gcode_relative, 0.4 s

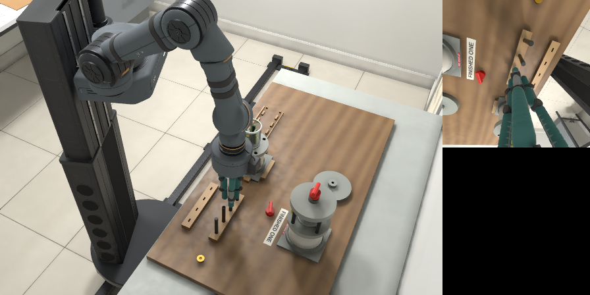R 406 -259 93, 0 0 -100, -77 -64 0, 21. Base. Camera 482 -1013 1070, -9 69 -72, 99 13 0

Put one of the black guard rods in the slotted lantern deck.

G91 G1 X0.4 Y-0.3 Z-0.2 A0.0 B0.0 C0.0 S0.2
